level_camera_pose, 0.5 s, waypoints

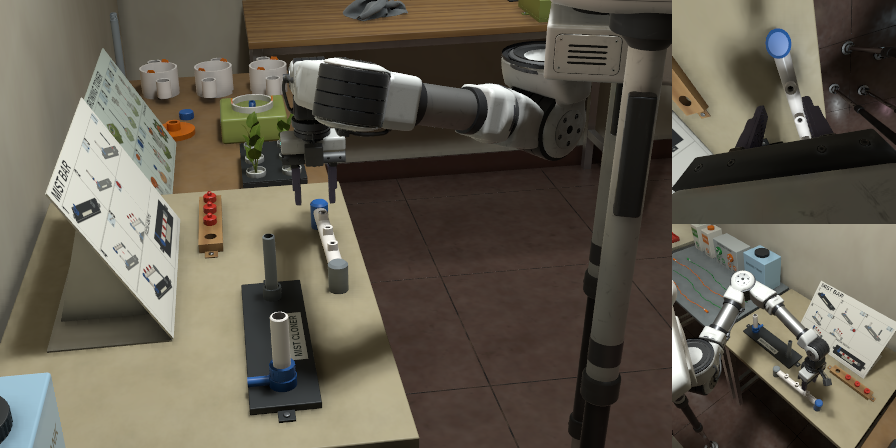R -57 706 1516, 0 100 0, 100 0 8, 50. Base. Camera 803, -1 45 89, 100 3 0
R486676629500600500600500508050 B500500500

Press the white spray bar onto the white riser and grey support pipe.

R489679638500600501599500514050
